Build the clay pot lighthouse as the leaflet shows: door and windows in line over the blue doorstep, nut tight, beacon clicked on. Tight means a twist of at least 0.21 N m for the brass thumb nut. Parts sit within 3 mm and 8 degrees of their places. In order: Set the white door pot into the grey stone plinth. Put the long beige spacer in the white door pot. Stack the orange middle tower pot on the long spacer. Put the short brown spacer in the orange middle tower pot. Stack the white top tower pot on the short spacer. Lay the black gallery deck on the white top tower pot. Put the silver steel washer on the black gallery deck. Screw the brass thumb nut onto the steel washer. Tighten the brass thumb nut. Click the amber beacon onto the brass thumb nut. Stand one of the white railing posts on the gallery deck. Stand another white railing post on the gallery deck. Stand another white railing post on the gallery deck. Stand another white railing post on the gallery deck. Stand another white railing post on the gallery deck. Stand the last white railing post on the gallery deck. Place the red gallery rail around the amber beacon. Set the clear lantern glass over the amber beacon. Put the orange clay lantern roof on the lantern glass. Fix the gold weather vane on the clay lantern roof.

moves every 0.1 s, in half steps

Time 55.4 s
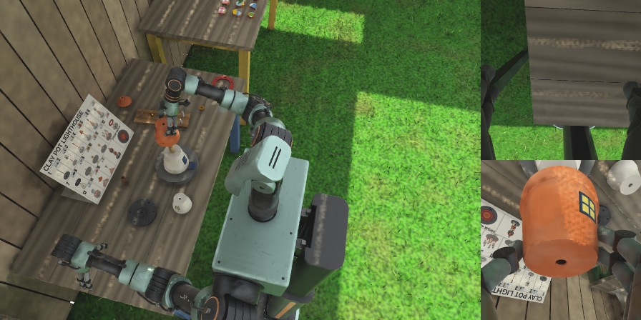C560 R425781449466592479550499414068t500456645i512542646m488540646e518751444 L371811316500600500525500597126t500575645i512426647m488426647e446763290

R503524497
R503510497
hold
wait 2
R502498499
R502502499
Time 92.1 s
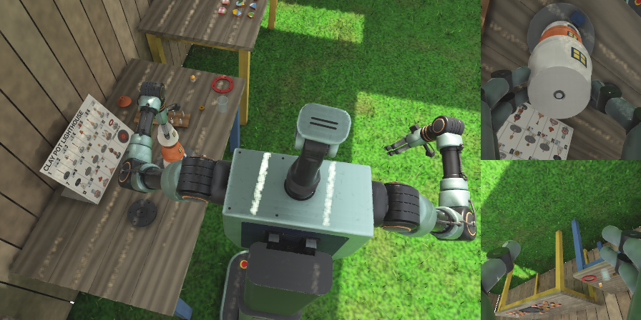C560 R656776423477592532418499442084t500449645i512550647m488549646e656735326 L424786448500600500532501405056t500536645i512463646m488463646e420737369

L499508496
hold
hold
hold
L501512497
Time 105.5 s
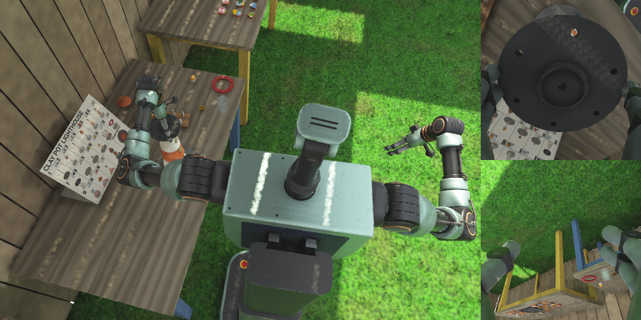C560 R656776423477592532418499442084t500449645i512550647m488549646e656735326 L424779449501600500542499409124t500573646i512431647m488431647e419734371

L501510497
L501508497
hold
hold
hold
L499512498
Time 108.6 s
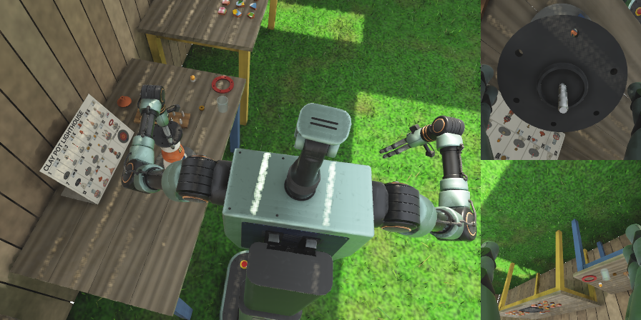C560 R656776423477592532418499442126t500425646i512573647m488575647e656735326 L424790449501600500542500409126t500579643i512424645m488424645e422739369

hold
hold
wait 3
R499500496t500504500i500496500m500495500 L499496496
R499510492499506498500t500512500i500489500m500487500 L499482496
R502522487497514499500i500489500m500489500 L499468498
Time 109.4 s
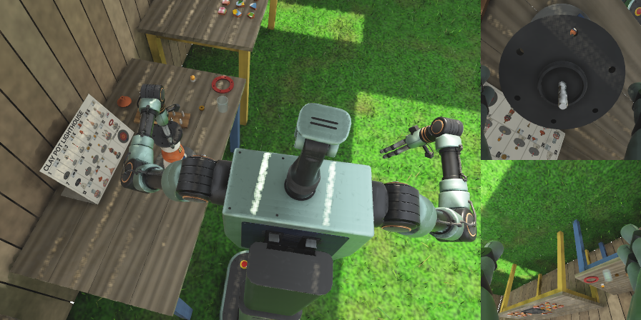C560 R656777422478592532418500443121t500430646i512569647m488569647e656735326 L424789449501600500542500409126t500579643i512422644m488422644e421738369

R504536482495524498500t500510499i500490499m500490499 L499456498
R503546478494530496500t500507499i500490499m500490499 L501452496
R502552476492534496500t500506500i500490500m500489500 L499460496
R502550476490536497500t500505500i500489500m500488500 L499476498
R502550476490536497500t500506500i500488499m500488498
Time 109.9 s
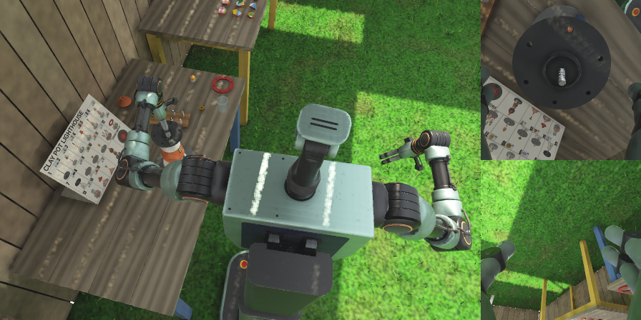C560 R657791416490595530404499472089t500444646i512551647m488550647e653739320 L424779449501600501542500409126t500579643i512422644m488422644e418735370

R501550478490536497500t500507500i500489496m500488495 L499496498
R503548478490536497500t500508500i500488490m500487489
R503546478490534497500t500509500i500487485m500487486
R501544478491528499500t500509496i500489488m500489489
R502536482494522500500t500509492i500489493m500490494
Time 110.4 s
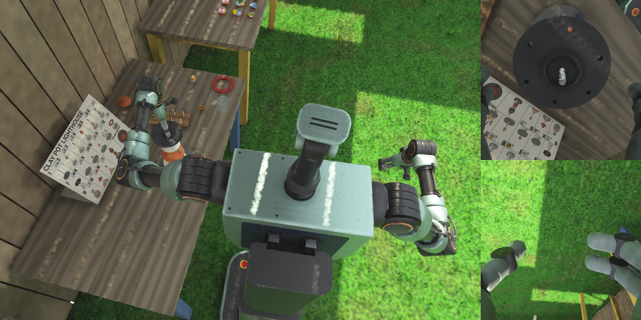C560 R658804411499597523400499501057t500456644i512531632m488530632e646746319 L424779449501600500542500409126t500579643i512422644m488422644e418734370

R503526486496516499500t500509489i500490498m500491498
R500516489497510499500t500512487i500494499m500494499
R500506494t500511491i500495500m500495500
R499500498500502500500t500508495i500497500
Rt500506499m500498500
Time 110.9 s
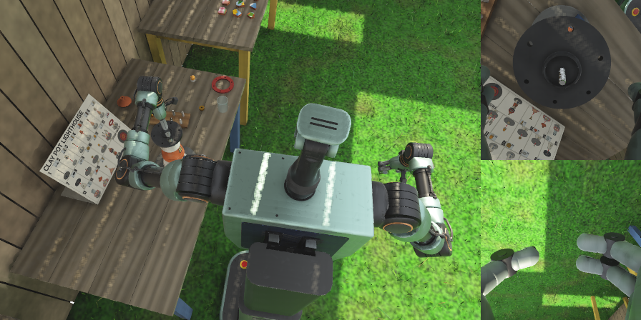C560 R658807410501598521400499508034t500471630i512522631m488522631e644748318 L424779449501600500542500409126t500579643i512422644m488422644e418734370

Rt500505500
Rt500504500
Rt500505499i500498499m500498499
R501500497t500503500i500499500m500499500
Rt500502499i500498499m500498499
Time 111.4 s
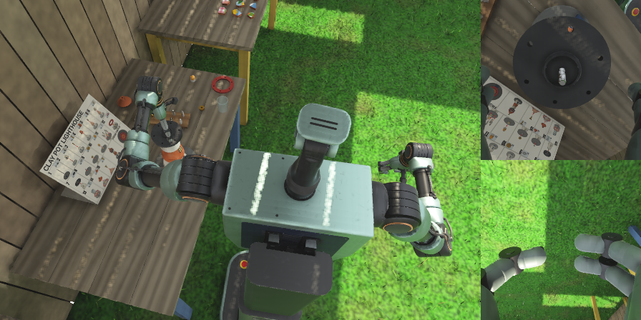C560 R658807410501598521400499508025t500478629i512520630m488520630e644748318 L424779449501600500542500409126t500579643i512422644m488422644e418734370

Rt500500501i500501500m500501500
R501498497t500500501i500501500
Rt500500501
hold
Rt500500499 B500499501
B502498504
B504495509
B506492515
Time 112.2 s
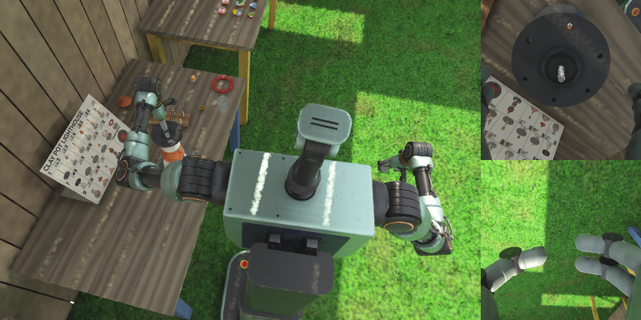C560 R658807412501598521400499507026t500478629i512521630m488521630e645748320 L423779448501600501543500410126t500579643i512422644m488422644e419734369

B508490520
B510488524
B513485529
B514483534
B516480538
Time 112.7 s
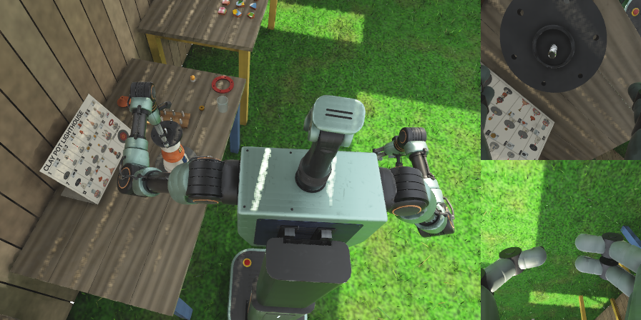C560 R655807429499598521400499497026t500478629i512521630m488521630e652748337 L418779441501600501552500414126t500579643i512422644m488422644e422734363

B518478542
B520476547
B522475552
B524472556
B526471558
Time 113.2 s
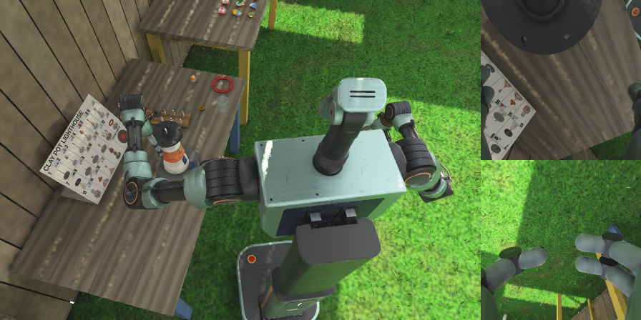C560 R647807459495598521402499479026t500478629i512521630m488521630e660748368 L411779428501600501567500425126t500579643i512422644m488422644e429734351

B527469562
B529467567
B530466569
B532464573
B533463574
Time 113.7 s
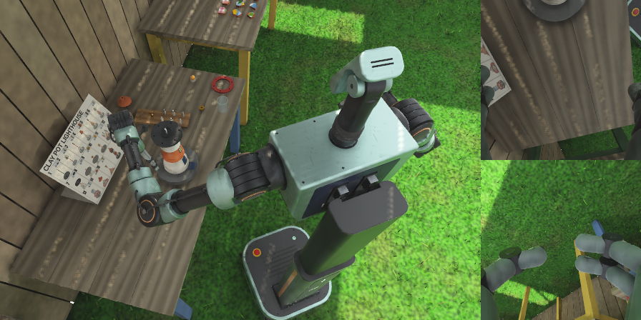C560 R626807497490598519411499455026t500478629i512521630m488521630e661748413 L406779409501600501583500444126t500579643i512422644m488422644e442734339

B534461578
B535461580
B536461581
B537460583
B537459583
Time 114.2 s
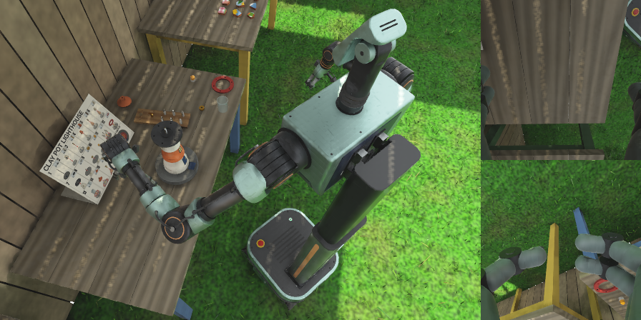C560 R588807535485598515429499430026t500478629i512521630m488521630e648748465 L406779383500600501596500472126t500579643i512422644m488422644e461734328

B537459584
B538458586
B539457588
B539457588
B538458587
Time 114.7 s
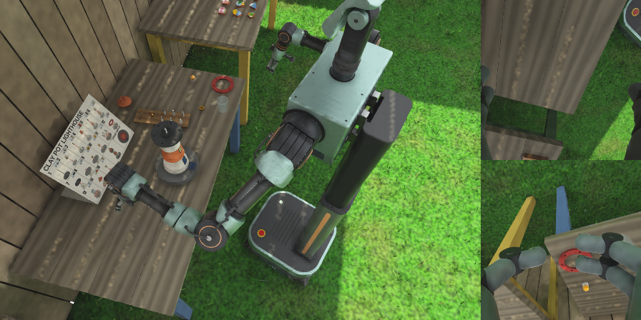C560 R539807561481598509455499411026t500478629i512521630m488521630e617748513 L414779359500600501600500504126t500579643i512422644m488422644e485734324

B538458586
B538459585
B537459583
B537459584
B537460583
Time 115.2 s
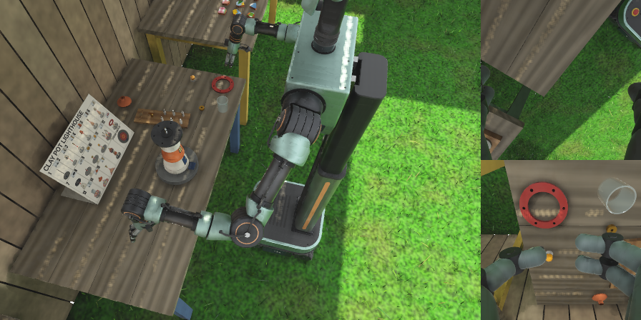C560 R483807569479598502486499401026t500478629i512521630m488521630e573748549 L430779337500600501593500536126t500579643i512422644m488422644e508734327

B535462579
B534462577
B532463574
B532464573
B531465570
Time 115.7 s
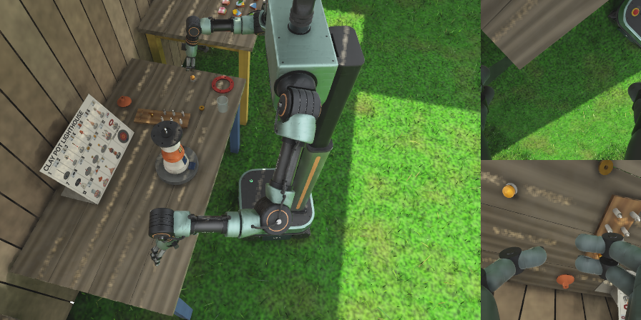C560 R434807561479598496515499401026t500478629i512521630m488521630e526748568 L449779324499600501579500561126t500579643i512422644m488422644e527734336

B529467566
B527469563
B526471560
B523473555
B522474552
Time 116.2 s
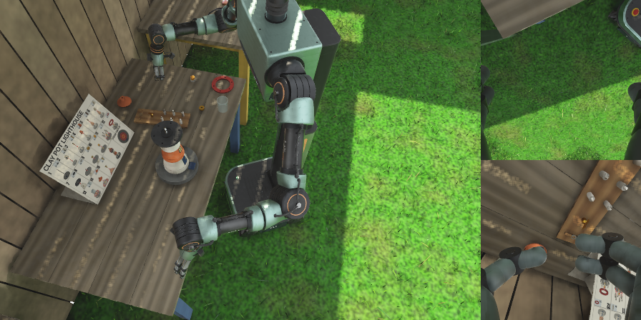C560 R397807544481598491537499407026t500478629i512521630m488521630e485748572 L466779317499600501563500578126t500579643i512422644m488422644e540734347

B520476548
B518478542
B516480538
B515482535
B513485530
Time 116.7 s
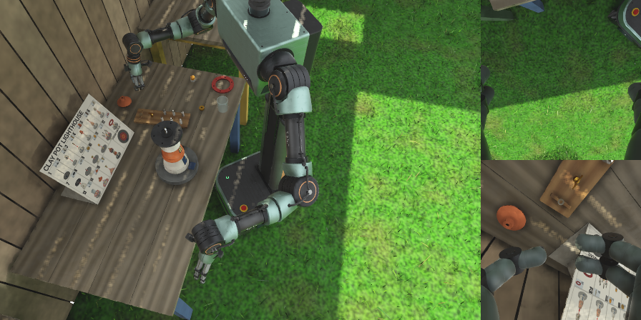C560 R374807528482598488551499414026t500478629i512521630m488521630e457748570 L479779315499600501549500587126t500579643i512422644m488422644e547734356

B511487526
B508490520
B506493515
B504495510
B502497505
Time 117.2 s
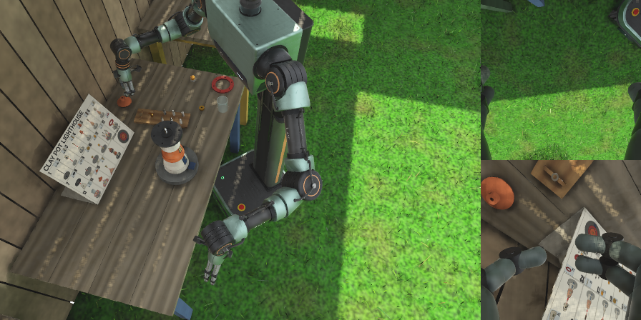C560 R365807520483598487557499418026t500478629i512521630m488521630e445748567 L485779315499600501543500590126t500579643i512422644m488422644e550734360

hold
hold
R503500501
R503510503502506499500
R504524505501512497500
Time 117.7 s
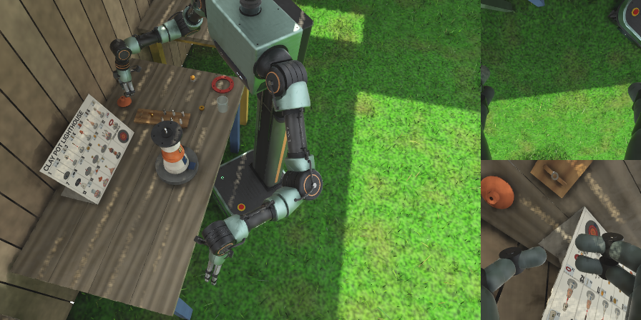C560 R365808520483598488556500417026t500478629i512521630m488521630e444748567 L485779315499600501543500590126t500579643i512422644m488422644e549734361

R506538506502520495500
R507550508504526494500
R507558508504530492500
R507562508504534492500
R510564509504534492500
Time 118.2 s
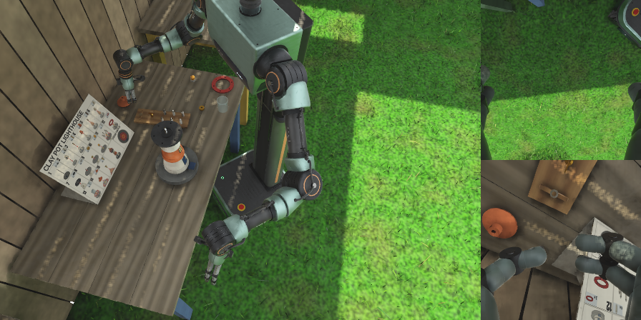C560 R367822522487599495534499406026t500478629i512521630m488521630e446754558 L485779315499600501543500590126t500579643i512422644m488422644e549734361

R510566509504534492500
R508564512503534490500
R506560511503532490500
R506558511501530491500
R505554509502530493500
